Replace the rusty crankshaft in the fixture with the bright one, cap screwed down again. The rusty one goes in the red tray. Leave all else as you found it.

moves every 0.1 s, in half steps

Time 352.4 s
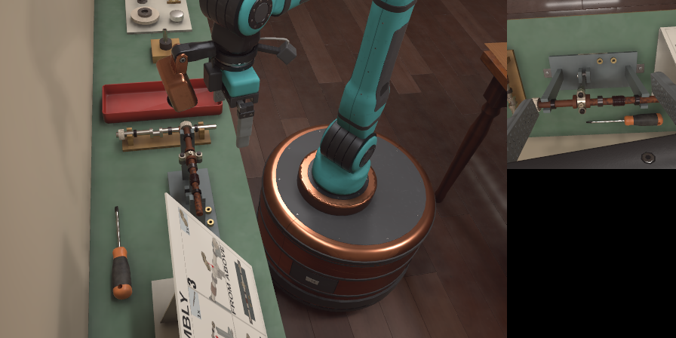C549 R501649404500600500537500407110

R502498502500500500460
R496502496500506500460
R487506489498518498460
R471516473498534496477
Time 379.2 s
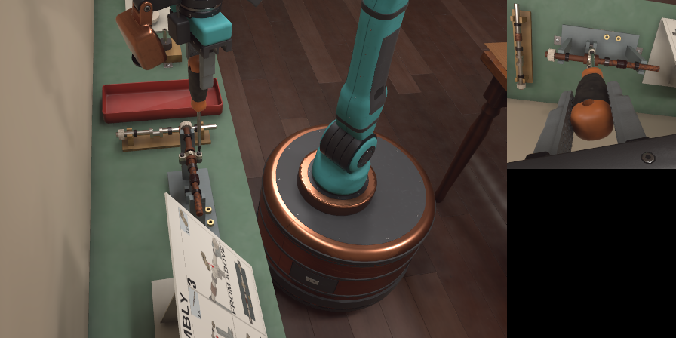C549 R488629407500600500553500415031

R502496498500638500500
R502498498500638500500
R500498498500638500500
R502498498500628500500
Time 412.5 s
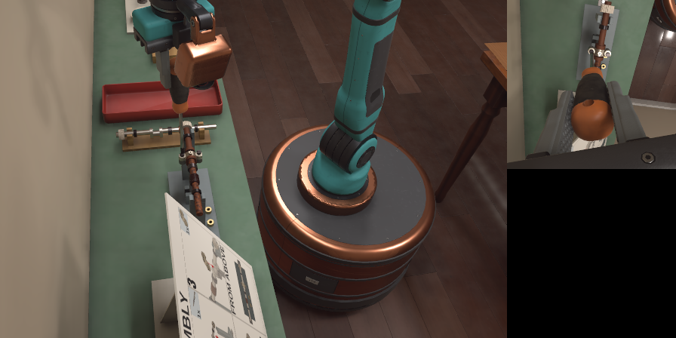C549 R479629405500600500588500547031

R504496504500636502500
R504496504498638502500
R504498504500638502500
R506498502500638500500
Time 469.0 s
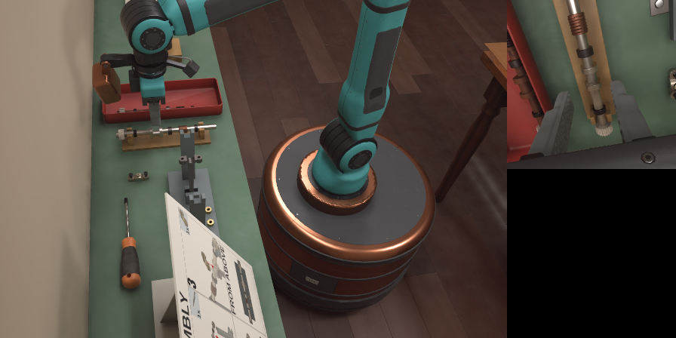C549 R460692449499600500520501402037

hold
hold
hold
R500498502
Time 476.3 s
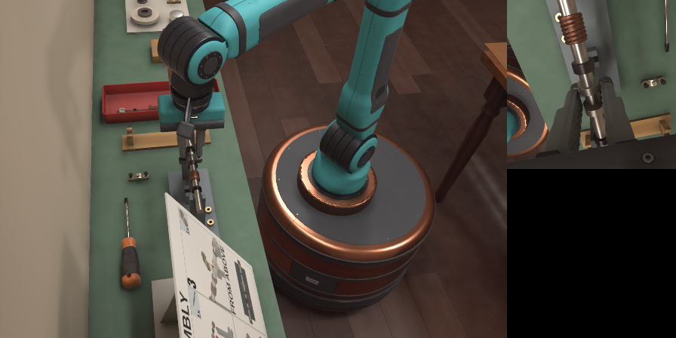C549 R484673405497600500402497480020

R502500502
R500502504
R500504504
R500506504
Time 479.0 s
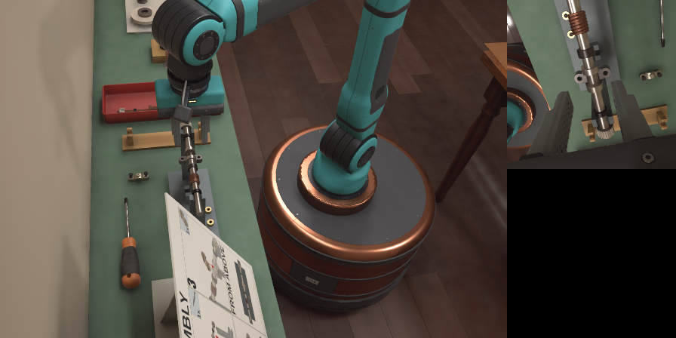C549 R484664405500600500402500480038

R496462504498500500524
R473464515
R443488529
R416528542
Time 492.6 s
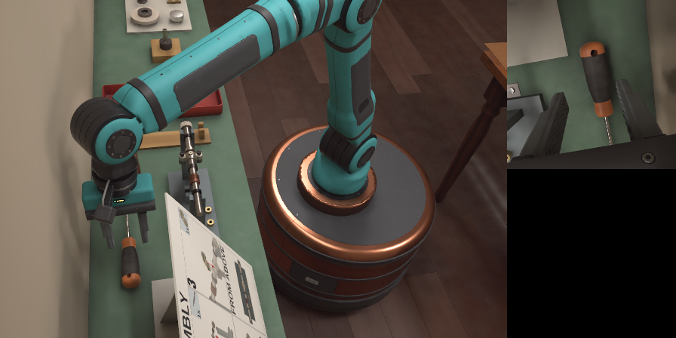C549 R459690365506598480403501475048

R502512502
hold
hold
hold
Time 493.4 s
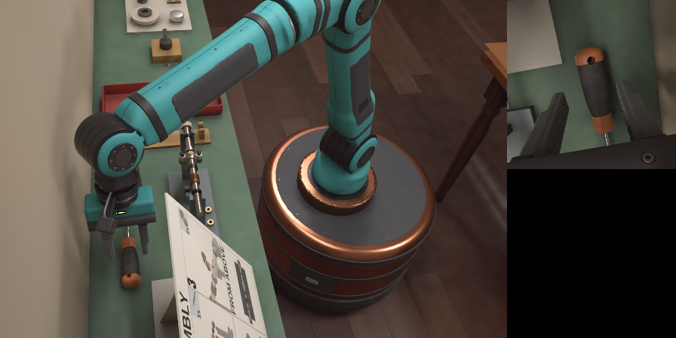C549 R459699363505597477403500476048

R499564486
R501554488
R504540494
R504530496
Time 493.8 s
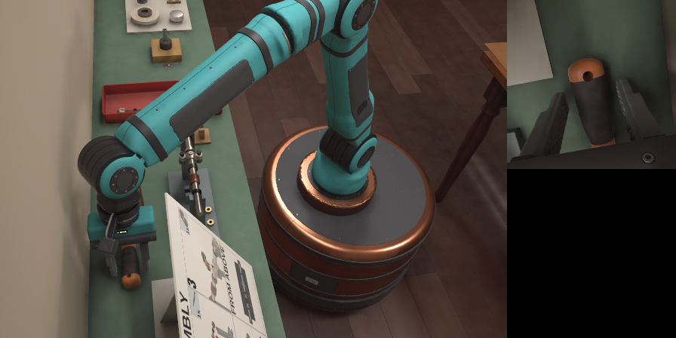C549 R459709361506597477403500477048

R502518498
hold
hold
R500496502500500502460
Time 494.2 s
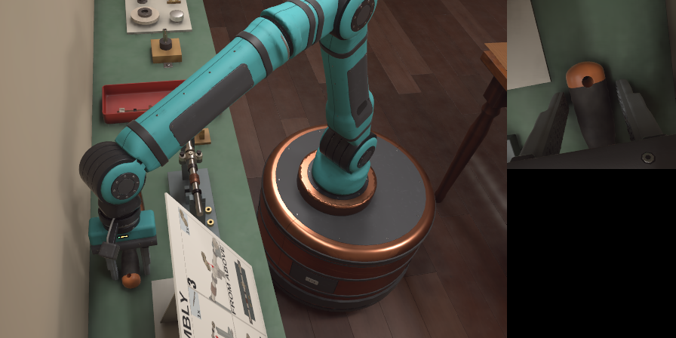C549 R459711361506597476403500477048

R500496502500500502460
R500496502500500500460
R502496502500500500467
R502494504
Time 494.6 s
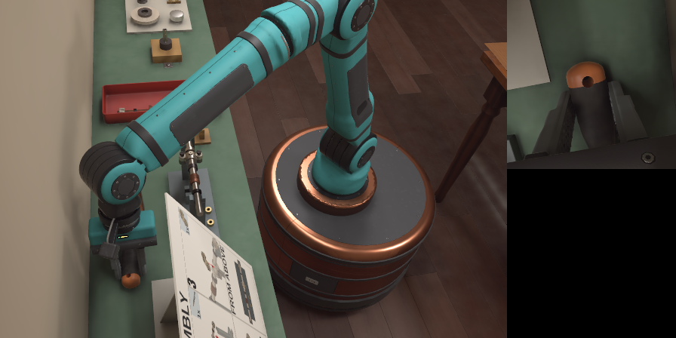C549 R459711361505597477403500477033

R502482504
R500466504
R500440502
R500416502
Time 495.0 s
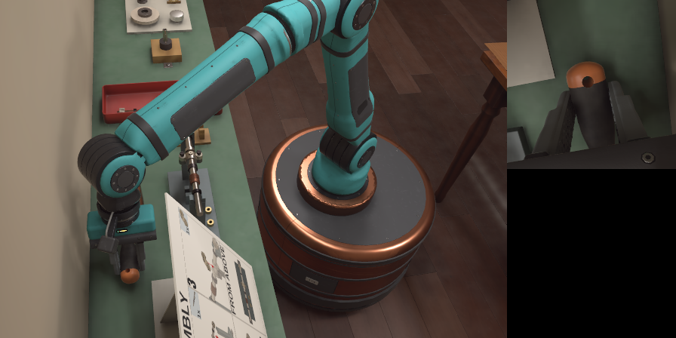C549 R459705361505597477403500477033

R502390502
R502370502
R502364502
R500370502
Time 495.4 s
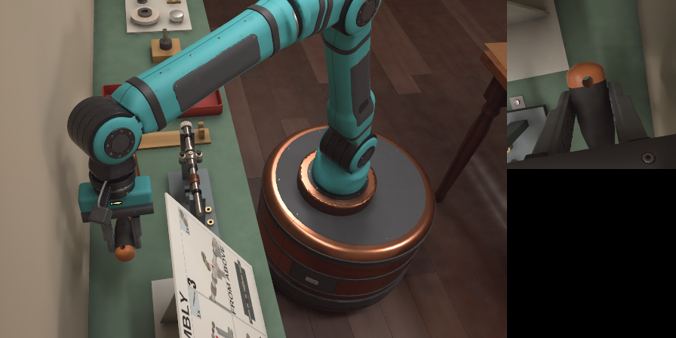C549 R459684361505597477403500478033

R500392502
R500416502
R502448502
hold
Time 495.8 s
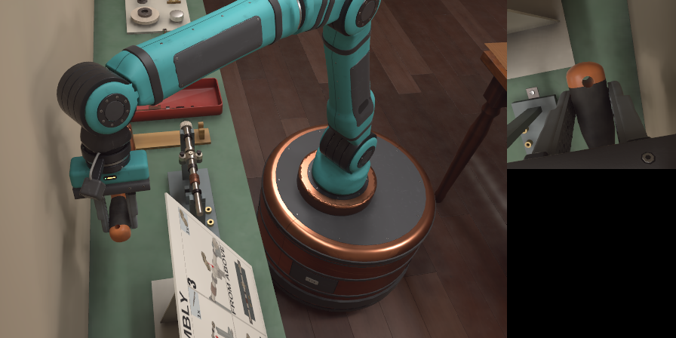C549 R459671361505597477403500477033

hold
hold
R500472504
R502444504502500500500
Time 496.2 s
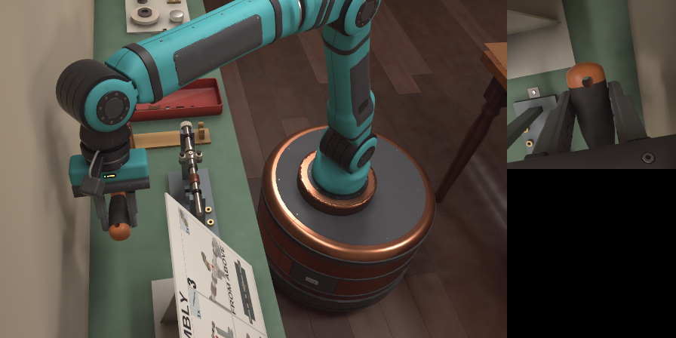C549 R459669361505597477403500477033

R506404508504498502500
R518380509506494502500
R551372515506482502500
R587382522506470502500
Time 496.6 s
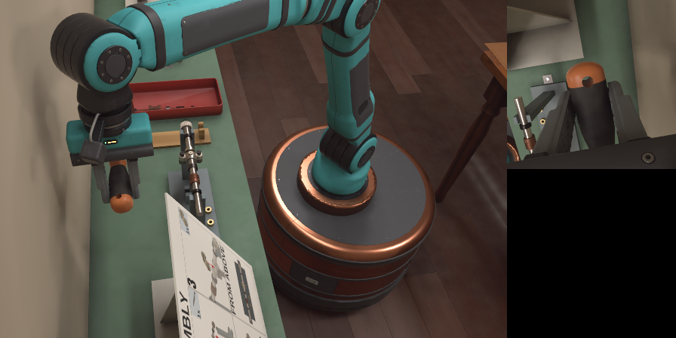C549 R461652362505598480403500474033

R624418530504456500500
R646450537502448500500
R658480540500444500500
R662492540500442500500
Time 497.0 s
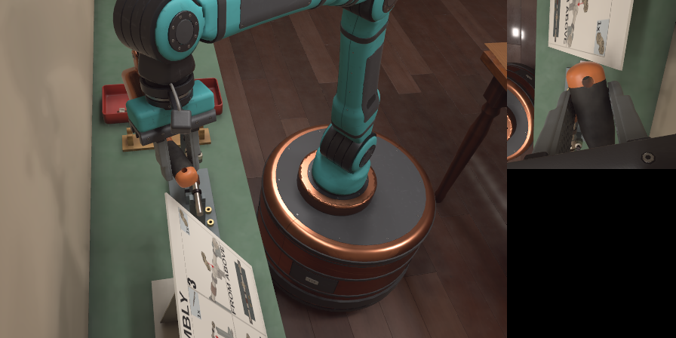C549 R487642368510598484417499445033

R664496540500442500500
R662496540502442498500
R662496540500442498500
R662496540500442498500
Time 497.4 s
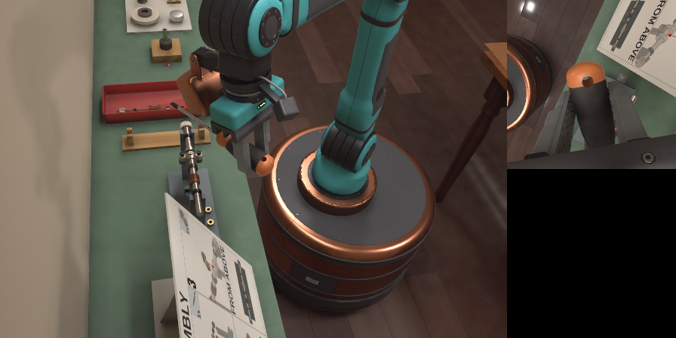C549 R515642374515598488440500420033

R662496542500442500500
R662496542500442500500
R662496542500442500500
R662498540500442498500
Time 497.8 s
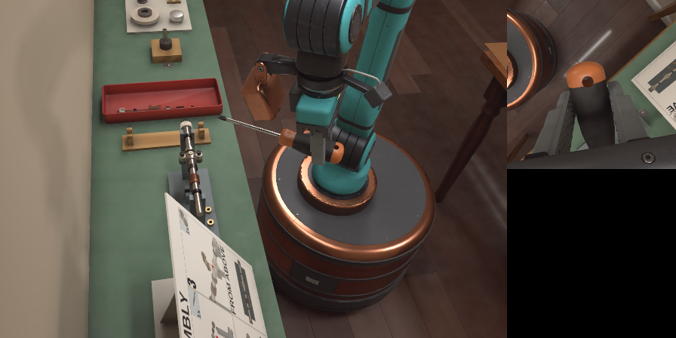C549 R542642381518598494470499404033

R660506540500442500500
R656520538500442500500
R640550535500448500500
R618584530500456500500
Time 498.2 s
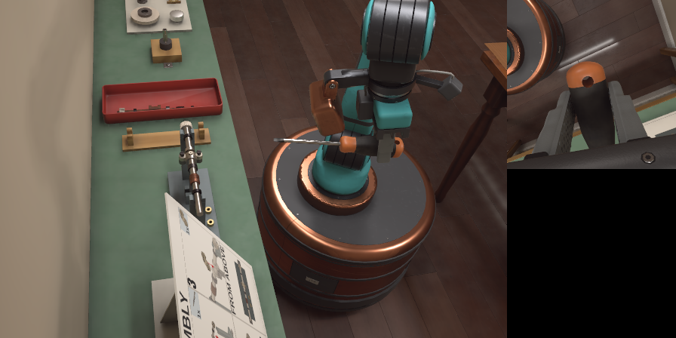C549 R565645387518598499500499400033

R581620522500468500500
R549642514500480502500
R520656505500488502500
R506660502
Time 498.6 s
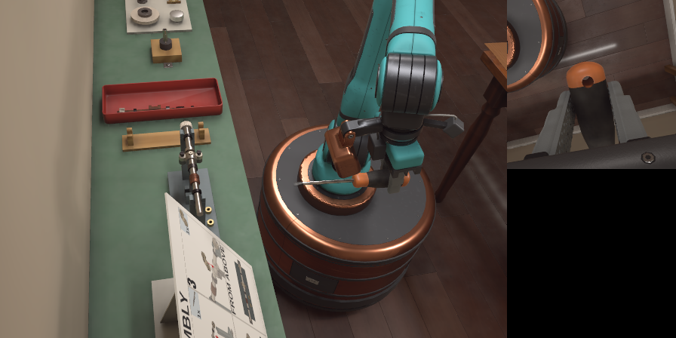C549 R576671389518598503516500401033

R502660502498496504500
R500660502
R500660504498496504500
R500660502498496504500
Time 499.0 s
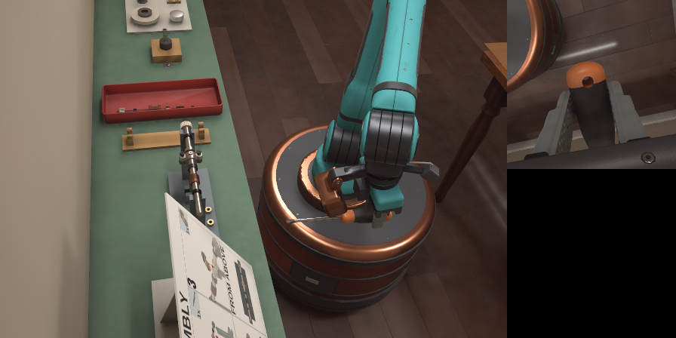C549 R576699390516599503518500402033

R500660502
R494654500498498504500
R462630496498498504500
R423596488
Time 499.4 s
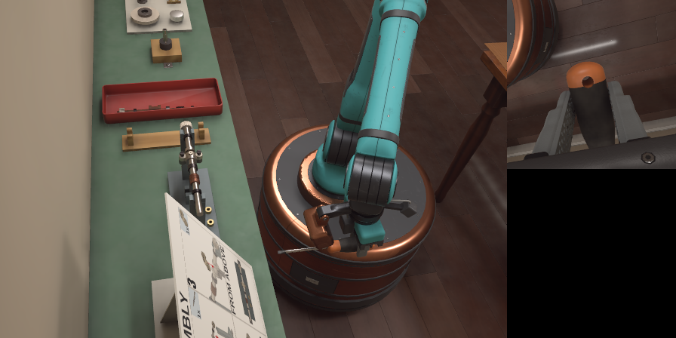C549 R573725389514599503520500402033

R391552481
R385522480
R415502486
hold
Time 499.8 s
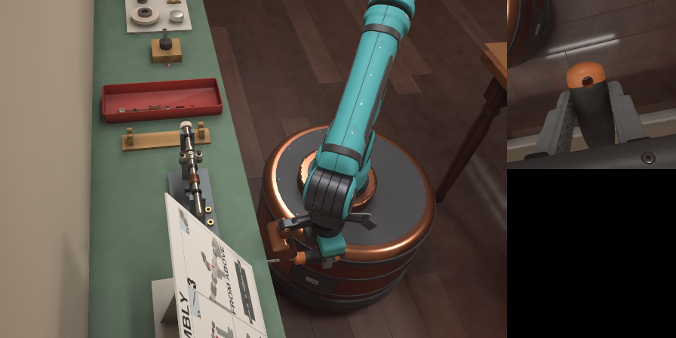C549 R557730386515599502520500402033

R488494501
hold
hold
hold
hold
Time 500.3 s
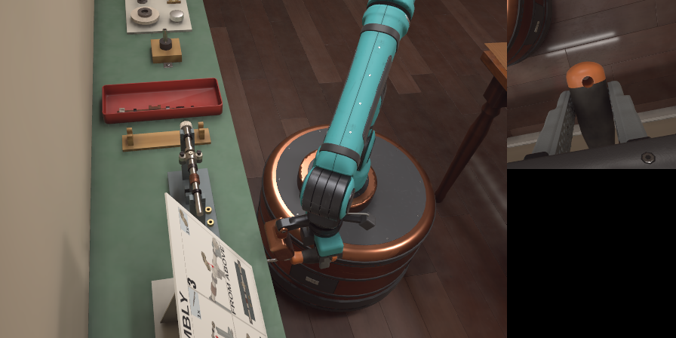C549 R555730385514599503520500402033

R504464502500500504500
R508432504498500506500
R504404502499500510500
R498400502499500510500
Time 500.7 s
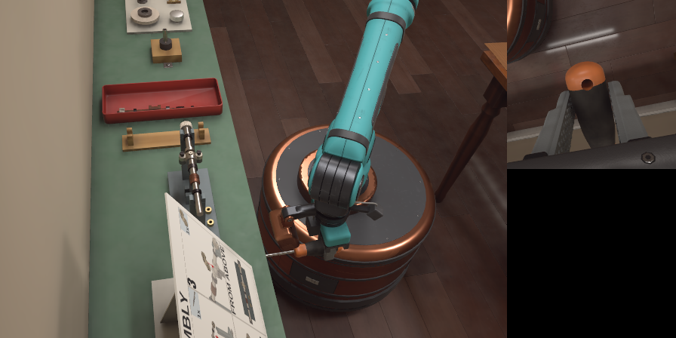C549 R556721386511599502520500402033

R484404497499498512500
R476406495499500510500
R462410494497500510500
R454414494497500510500
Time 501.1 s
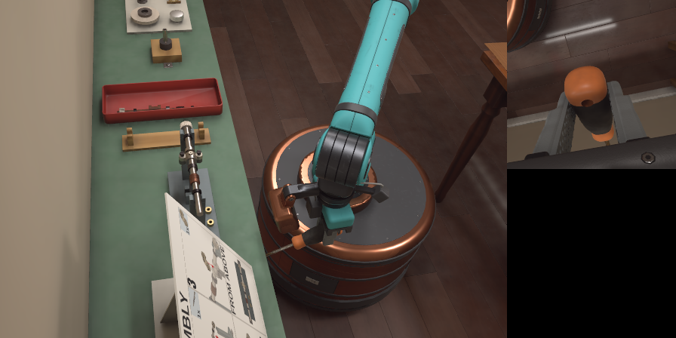C549 R551704384506600501520500402032

R441420491497500512500
R433426489499500512500
R427436488
R425446488
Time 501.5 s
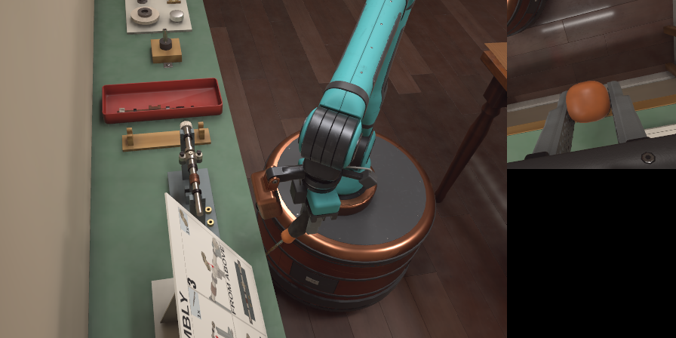C549 R542693383502600500520500402032

R425458488
R429468488
R437478489498500506500
R450486493
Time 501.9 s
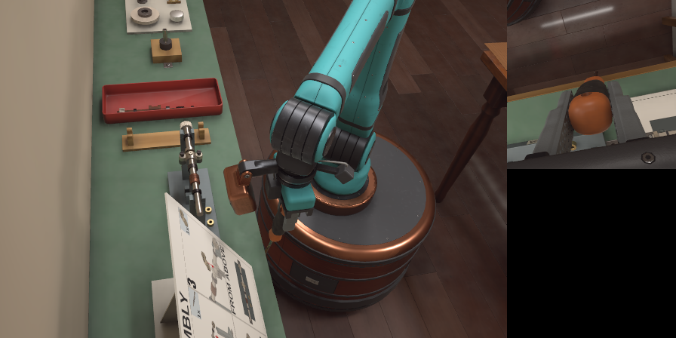C549 R529688380501600500520500402031

R462490496
R474494497
R484496499
R492496500
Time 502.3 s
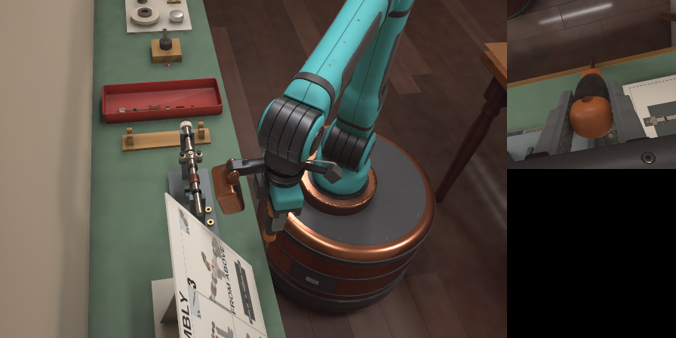C549 R525687379501600500520500402032

hold
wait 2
R496496502
R494496500
hold
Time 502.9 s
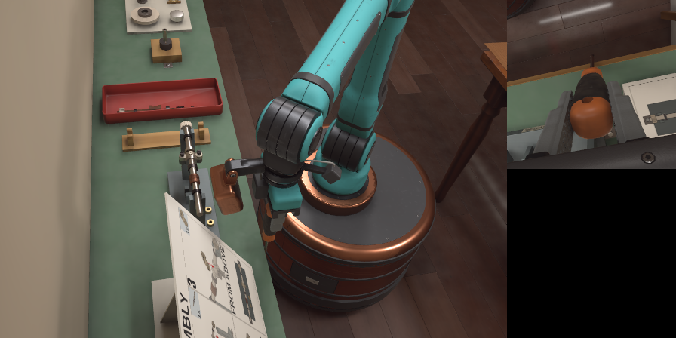C549 R524687379501600500520500402031

R498494502
R510480505
R522456507
R528418507
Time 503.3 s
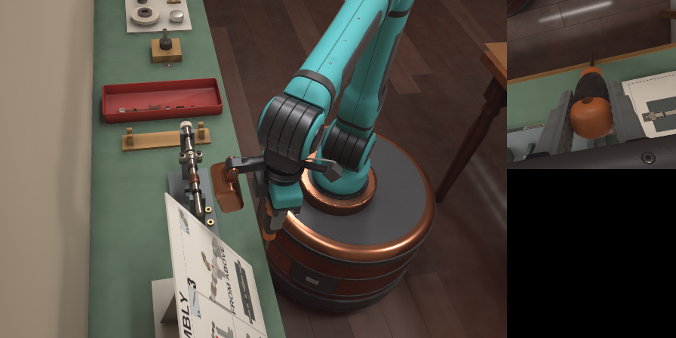C549 R525685379499600500520500402031

R522388507
R500366504
R480356503
R454356502
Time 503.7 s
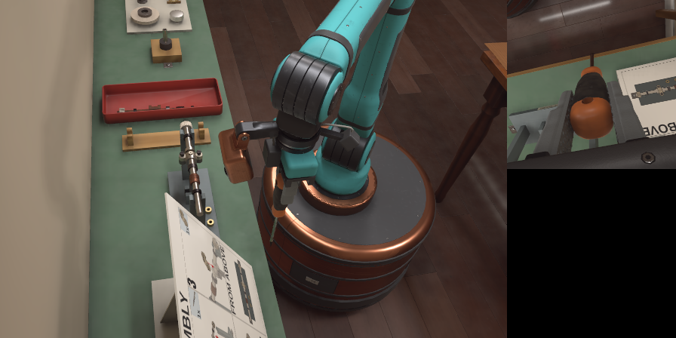C549 R526664380499600499520500402031

R436362501
R420366502
R414372502
R418380504
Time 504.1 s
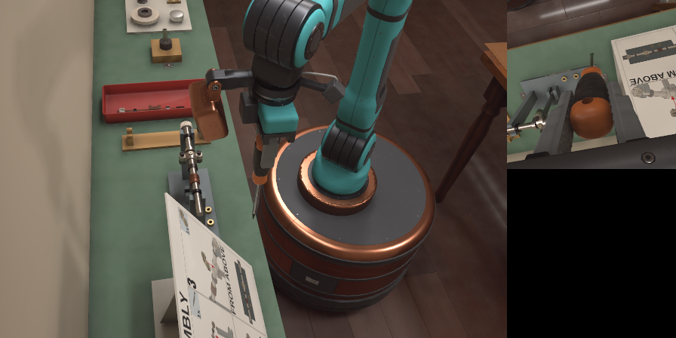C549 R514641379499600499520500402031

R426392504
R442414503
R458438502
R476466503
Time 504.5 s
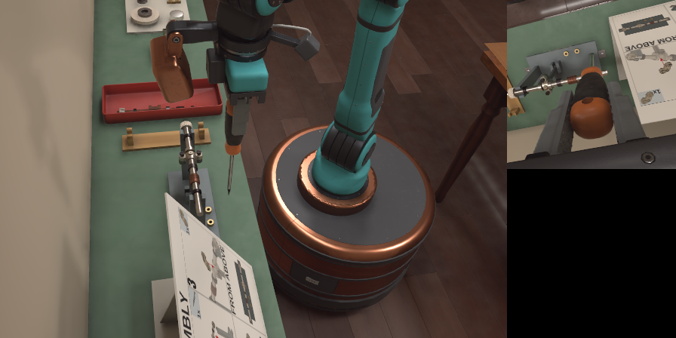C549 R503626379499600499520500402031

hold
R498494504
hold
hold
R491500520500476498500
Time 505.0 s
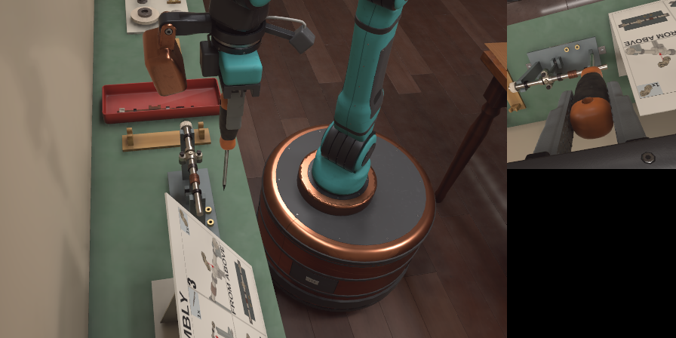C549 R502624379499600500520500402031

R482502541500452498500
R471506564500424498500
R466508576500410500500
R462508584500398502500
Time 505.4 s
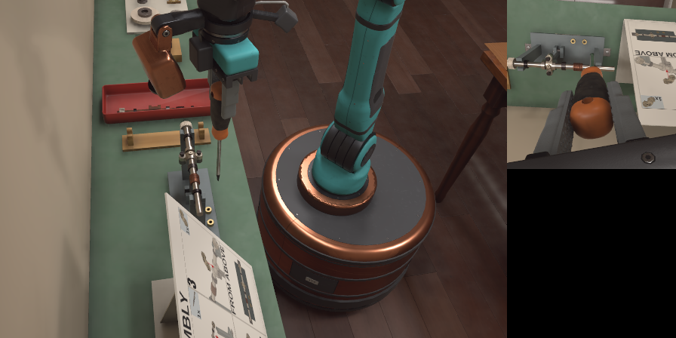C549 R498625386500600500547499412031

R460510586500396502500
R464508582500400500500
R466508576500408500500
R473506561500424500500
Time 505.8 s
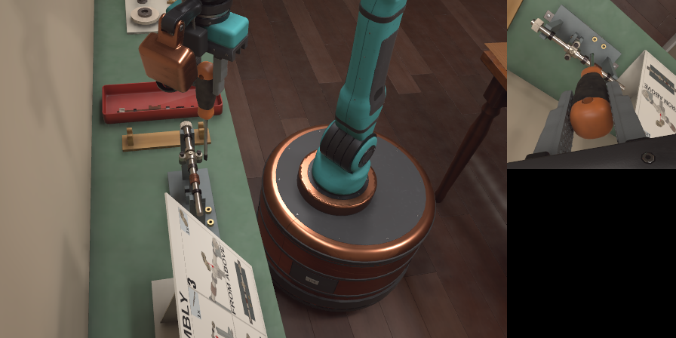C549 R491627401500600500592500460031

R478504547500442500500
R489504529500466500500
R495506514
R500508504
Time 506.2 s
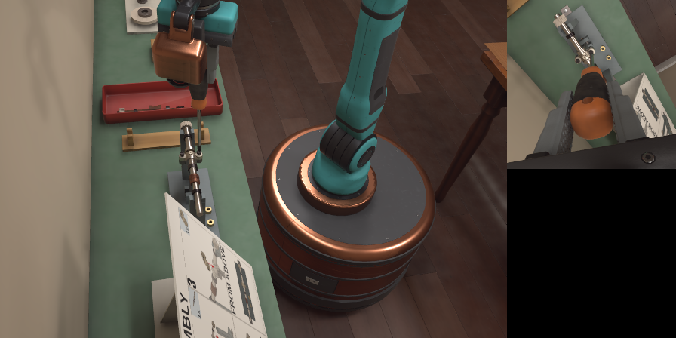C549 R488629407500600500599500485031

R502510502
hold
hold
hold
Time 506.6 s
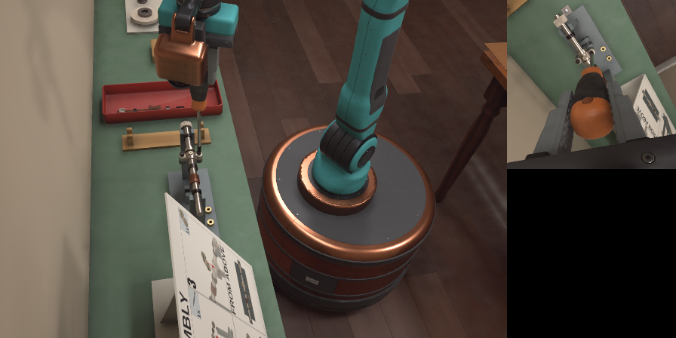C549 R488629407500600499599500486031

R500498502
R500492502
hold
hold
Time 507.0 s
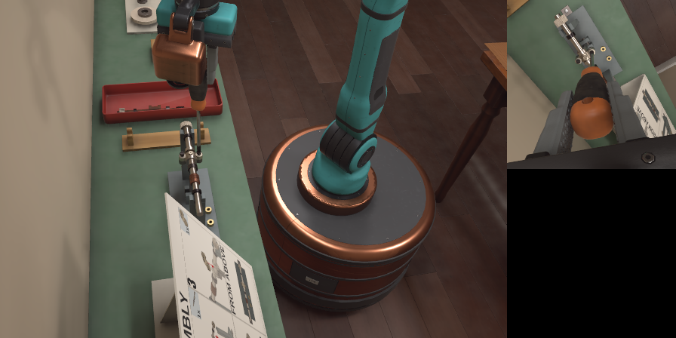C549 R487629407500600500599500485031

R502496504
R500500504
R500504504
R500506502
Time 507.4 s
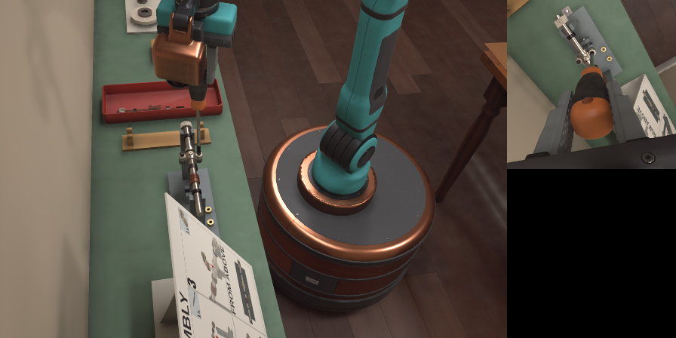C549 R487630407500600500599500485031

R502504502
R502502502
hold
hold
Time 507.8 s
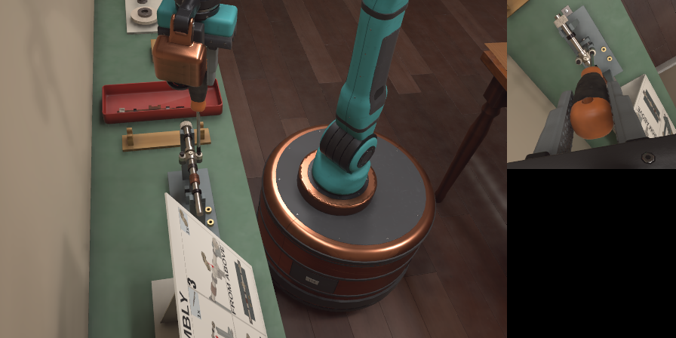C549 R487630407500600500599500485031

R502500502500544500500
R504500500500590500500
R504500500500628500500
R506500498500636500500
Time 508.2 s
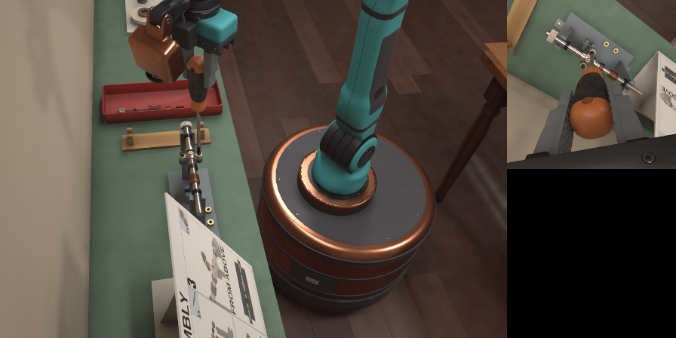C549 R488630407500600500580500440031

R504500498500638500500
R504500498500638500500
R502500498500638500500
R502500498500638500500
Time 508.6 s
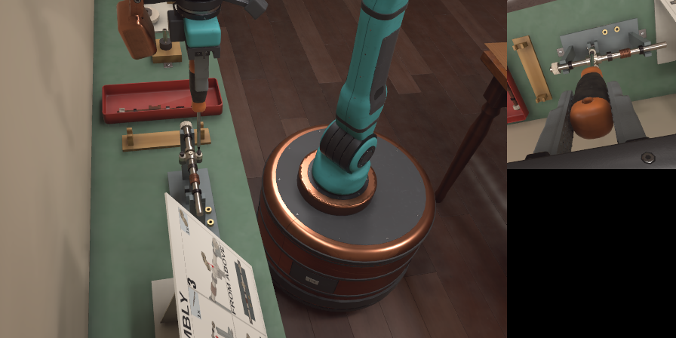C549 R488630406501600500511500401031

R500500498502638500500
R500500498502638500500
R498500498502632500500
R498500500500602502500
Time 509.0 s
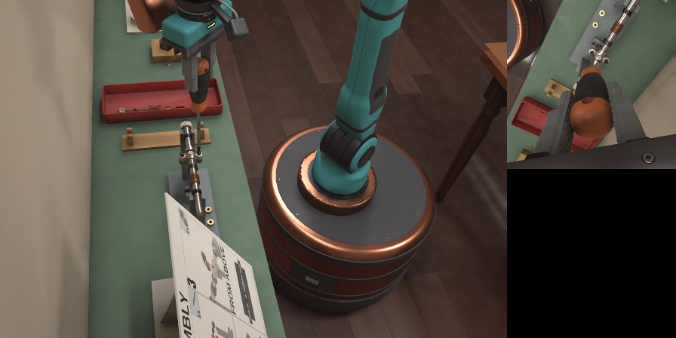C549 R488630406501600500444500417031

R500498502500566502500
R500494502500530502500
R500490502500504500500
R500488504500458500500
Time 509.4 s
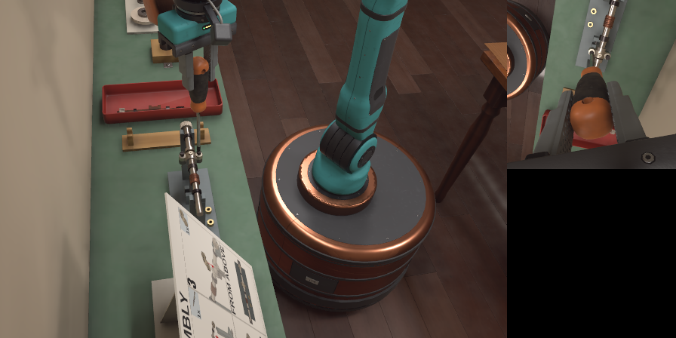C549 R488630405501600500424500435031

R502490506500412500500
R504494508500378502500
R504496506500366502500
R504496506498364500500
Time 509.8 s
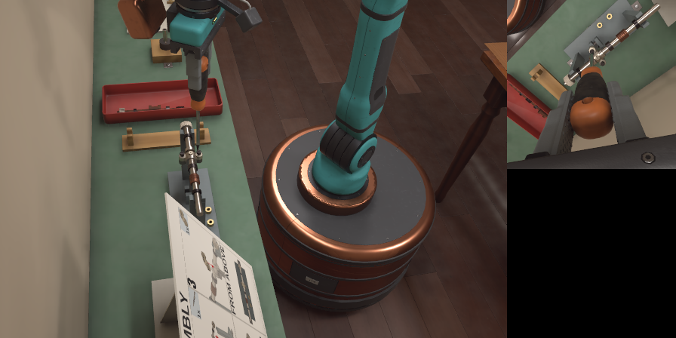C549 R488629406500600500482500402031

R502496506498362500500
R500498508498362500500
R500498508500362500500
R500496506500362500500
